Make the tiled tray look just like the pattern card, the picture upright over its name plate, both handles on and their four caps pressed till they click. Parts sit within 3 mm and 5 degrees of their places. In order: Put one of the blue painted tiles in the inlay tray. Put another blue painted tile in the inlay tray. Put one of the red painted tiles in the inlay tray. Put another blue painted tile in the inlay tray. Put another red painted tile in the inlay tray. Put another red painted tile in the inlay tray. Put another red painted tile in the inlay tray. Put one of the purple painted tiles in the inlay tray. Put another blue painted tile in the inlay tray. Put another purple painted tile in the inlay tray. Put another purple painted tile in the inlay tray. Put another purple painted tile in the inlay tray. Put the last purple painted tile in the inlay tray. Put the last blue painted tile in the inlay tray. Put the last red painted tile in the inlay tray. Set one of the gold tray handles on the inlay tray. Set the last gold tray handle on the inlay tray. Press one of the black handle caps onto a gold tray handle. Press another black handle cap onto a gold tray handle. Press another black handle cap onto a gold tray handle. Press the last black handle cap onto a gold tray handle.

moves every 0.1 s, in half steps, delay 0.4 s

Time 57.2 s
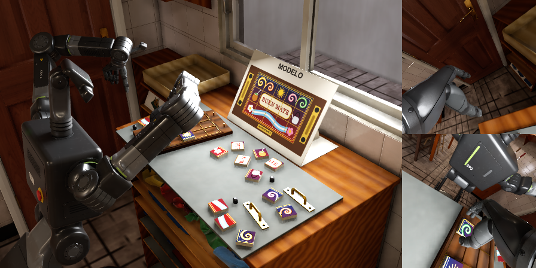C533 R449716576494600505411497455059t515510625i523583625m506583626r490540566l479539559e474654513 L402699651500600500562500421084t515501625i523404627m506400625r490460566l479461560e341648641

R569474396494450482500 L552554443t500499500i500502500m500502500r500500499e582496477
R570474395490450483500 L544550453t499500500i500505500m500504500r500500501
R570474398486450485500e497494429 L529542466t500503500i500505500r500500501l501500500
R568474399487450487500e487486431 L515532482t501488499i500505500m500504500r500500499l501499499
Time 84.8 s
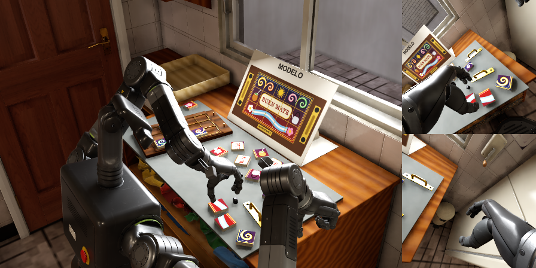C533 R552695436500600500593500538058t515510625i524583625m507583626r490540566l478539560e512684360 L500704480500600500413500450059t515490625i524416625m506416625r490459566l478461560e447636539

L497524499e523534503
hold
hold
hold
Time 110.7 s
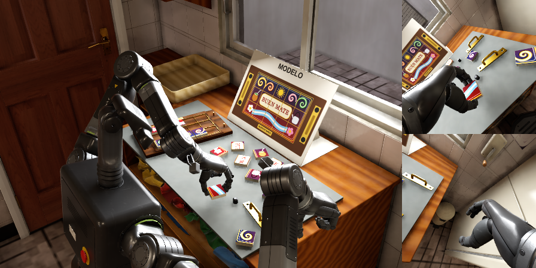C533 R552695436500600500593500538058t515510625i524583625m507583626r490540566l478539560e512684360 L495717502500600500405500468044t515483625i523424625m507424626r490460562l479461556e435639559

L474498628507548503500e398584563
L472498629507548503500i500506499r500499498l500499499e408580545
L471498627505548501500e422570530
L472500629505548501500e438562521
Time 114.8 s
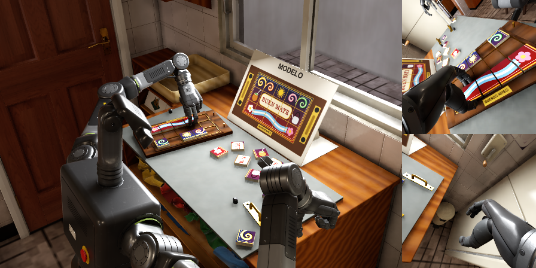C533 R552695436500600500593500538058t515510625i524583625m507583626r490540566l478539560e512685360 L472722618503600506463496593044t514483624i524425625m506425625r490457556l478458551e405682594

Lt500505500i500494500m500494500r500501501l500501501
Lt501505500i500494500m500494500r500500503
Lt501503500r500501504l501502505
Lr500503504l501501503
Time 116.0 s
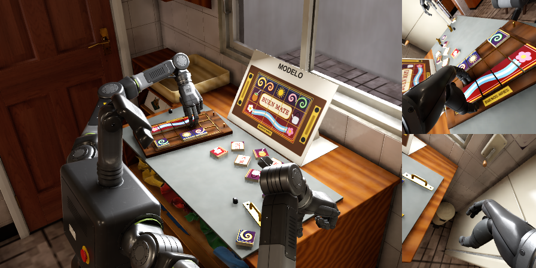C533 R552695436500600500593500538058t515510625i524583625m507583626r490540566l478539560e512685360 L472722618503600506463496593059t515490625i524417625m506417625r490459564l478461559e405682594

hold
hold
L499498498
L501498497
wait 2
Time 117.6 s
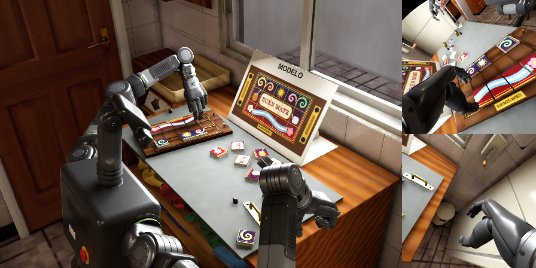C533 R552695436500600500593500538058t515510625i524583625m507583626r490540566l478539560e512685360 L478716616503600498463503593059t515490625i524417625m506417625r490460566l479461560e415681592

L492504498
L488502496
L484500493
L484498493
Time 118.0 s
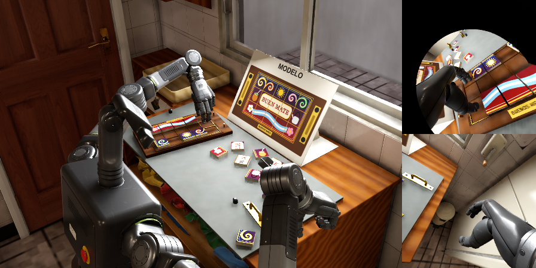C533 R552695436500600500593500538058t515510625i524583625m507583626r490540566l478539560e512685360 L484718614503600492462509592059t515490625i524417625m506417625r490460566l479461560e422682590

L488498496
L492498498
L497496499
L507492503
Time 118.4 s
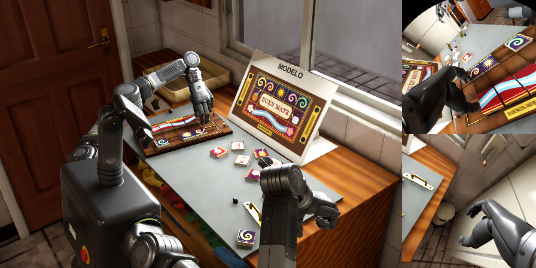C533 R552695436500600500593500538058t515510625i524583625m507583626r490540566l478539560e512685360 L482719614503600492462509592059t515490625i524417625m506417625r490460566l479461560e418682591

L514488503
L511492503
hold
hold
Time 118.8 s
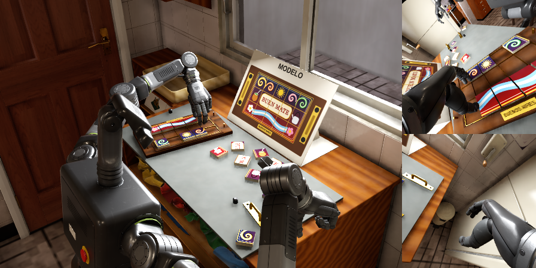C533 R552695436500600500593500538058t515510625i524583625m507583626r490540566l478539560e512685360 L481719613504600492462509592059t515490625i524417625m506417625r490460566l479461560e416682592

hold
L505484485500498500500t500502500i500497500m500497500
L514472468501492502500
L529472439503484501500
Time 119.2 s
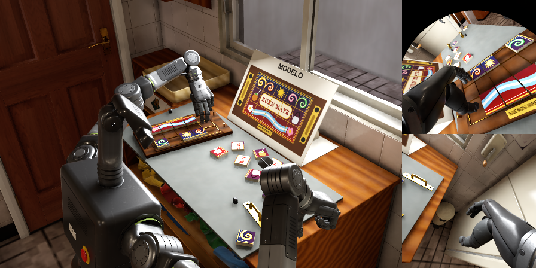C533 R552695436500600500593500538058t515510625i524583625m507583626r490540566l478539560e512685360 L483718614503600492462509592059t515490625i524417625m506417625r490460566l479461560e420682591

L542478414503478501500e453484507
L552488392503474501500e462486506
L559492384503472501500e478486502
L563498376501470502500e492486498
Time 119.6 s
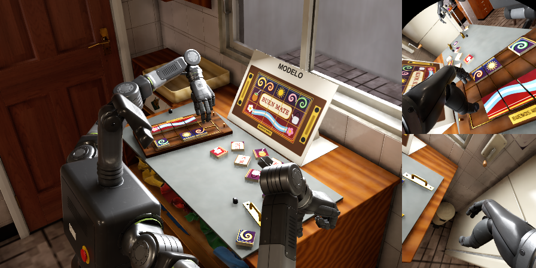C533 R552695436500600500593500538058t515510625i524583625m507583626r490540566l478539560e512685360 L484716611503600492460508591062t515492625i524415625m506415625r490460566l479461560e419681591

L565496375500468500500e505472492
L562500374501468502500
L562498374503468501500
L563498376503468501500e544462476
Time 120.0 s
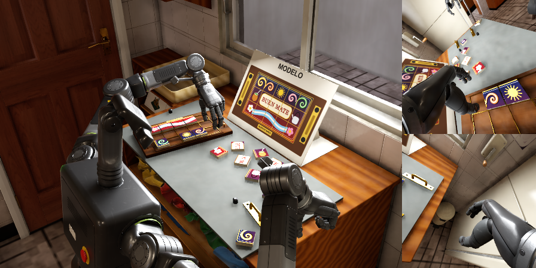C533 R552695436500600500593500538058t515510625i524583625m507583626r490540566l478539560e512685360 L494713592502600496445505583063t515492625i524414625m506414625r490460566l479461560e411678592

L563498379503470501500e555454467
L561502380501470502500e563448458
L558508386500472500500e566450451
L548522404502476499500e562460451
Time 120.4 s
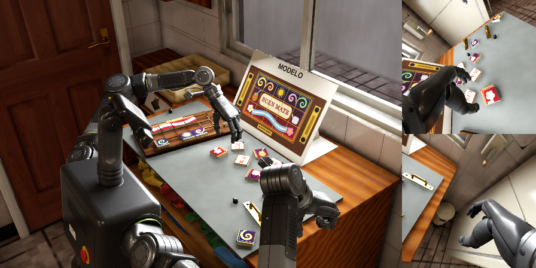C533 R552695436500600500593500538058t515510625i524583625m507583626r490540566l478539560e512685360 L508713566501600498428503569063t515492625i524414625m506414625r490460566l479461560e415672590

L538534424502480499500e553472457
L523540453500486500500e538486470
L512536477
L500524493500498500500
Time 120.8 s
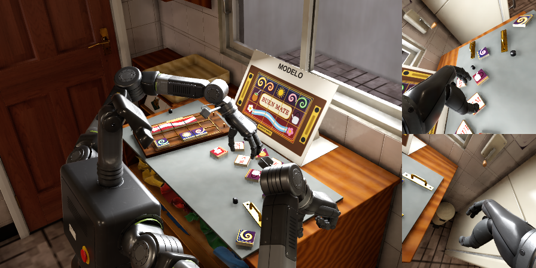C533 R552695436500600500593500538058t515510625i524583625m507583626r490540566l478539560e512685360 L519713545500600499416501555063t515492625i524414625m506414625r490460566l479461560e427662582

hold
L498498501
hold
hold
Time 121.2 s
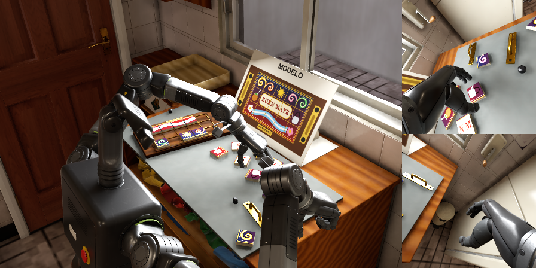C533 R552695436500600500593500538058t515510625i524583625m507583626r490540566l478539560e512685360 L526720531500600500410500544063t515492625i524414625m506414625r490460566l479461560e435659576

hold
hold
L497498502
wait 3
L499512503t500495500i500506500m500505500
L502526503t500490500i500512500m500511500
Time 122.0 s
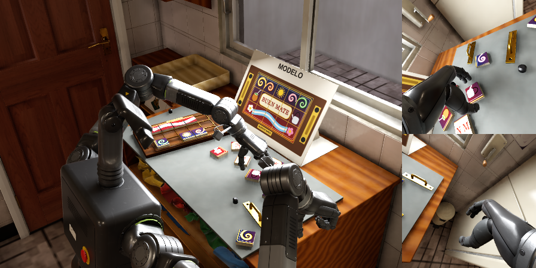C533 R552695436500600500593500538058t515510625i524583625m507583626r490540566l478539560e512685360 L526723531500600500410500544063t515492625i524414625m506414625r490460566l479461560e436659575

L501524502t500499500i500503500m500504500
Lt501495500i500502500m500502500r500500499l500500499
Lt500499500i500502500m500502500r500501500l500499500
Lt500496500i500505500m500505500r500500501
Lt500496500r500500501l500500501
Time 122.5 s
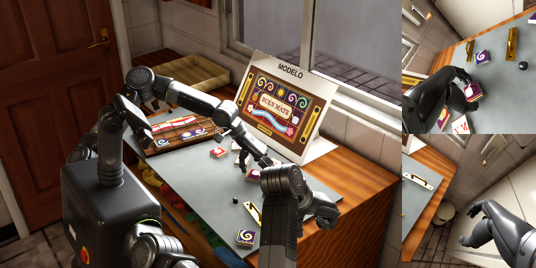C533 R552695436500600500593500538058t515510625i524583625m507583626r490540566l478539560e512685360 L527726531500600500410500544054t515488625i524420625m506419625r490460566l479461560e437661576

Lt500497500i500501500m501500500r500499500
Lt501492499i500502500m500501500r500500498l500500499
L498494501t501487498i499505499m500504499r500500497l501500497
L495480503i499506499m500505499r500500497
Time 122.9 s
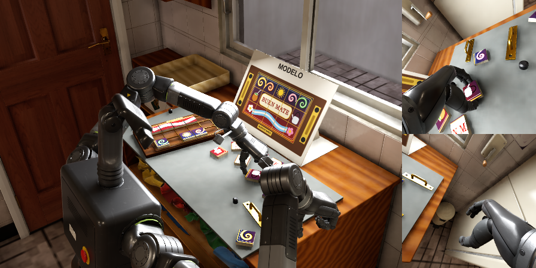C533 R552695436500600500593500538058t515510625i524583625m507583626r490540566l478539560e512685360 L527727531500600500410500544046t515485625i524424625m506424625r490460567l479461560e437661576

L490460506t501487498i499509499m500508498r500500497l501499497
L475444517500494500500r500500497e465472504
L456438531498488501500r500500497l501500498e450466509
L434448546499482503500r500500497l500500498e427468518
L416462559498478504500e410476525
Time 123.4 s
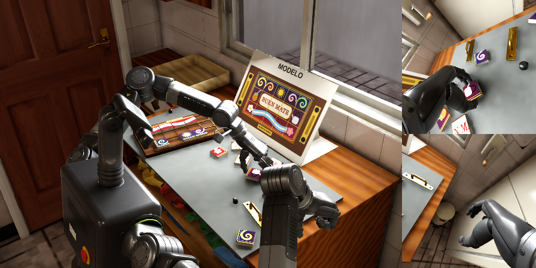C533 R552695436500600500593500538058t515510625i524583625m507583626r490540566l478539560e512685360 L527725532500600500410500544044t515482624i524424625m506424625r490460563l479461557e437661576

L405482568497474507500r500499497l500500498e398486528
L400490571497472507500e393496527
L399498572497472507500i500507499r500499498l500499498e392524534
L397498573496470505500e386542535
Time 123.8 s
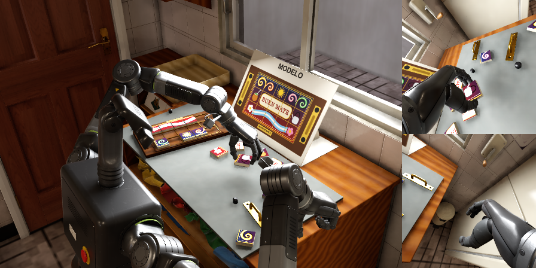C533 R552695436500600500593500538058t515510625i524583625m507583626r490540566l478539560e512685360 L517714539499600500407499536043t515483624i524425626m506424625r490460560l479460554e426655578

L396498576496470505500e391562532
L394498577497472507500m499506499r499499499l500499499e391566523
L396500576497472507500t500488498e395576516
L397498573496472505500e400574504
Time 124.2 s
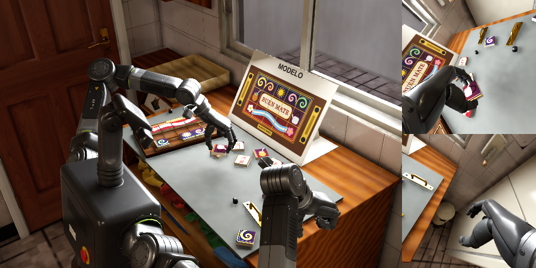C533 R552695436500600500593500538058t515510625i524583625m507583626r490540566l478539560e512685360 L499712551496600497402497519043t515483625i524425626m506424625r490459558l479460553e404655584

L397500573494472506500r500498499e403582497
L397496573496472505500i499506499
L399502572496472505500
L403502572496472505500
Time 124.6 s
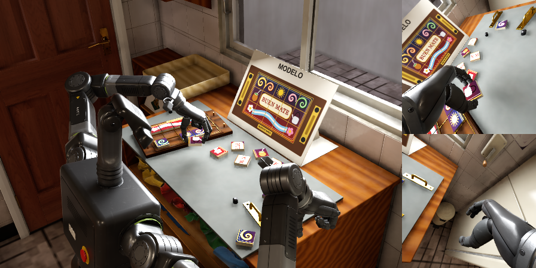C533 R552695436500600500593500538058t515510625i524583625m507583626r490540566l478539560e512685360 L476713568494599492400494496044t515483624i524425626m506424625r490458556l478458551e381669590

L412508564496476505500
L425512554496480505500
L448518538498486504500
L470522525499492503500
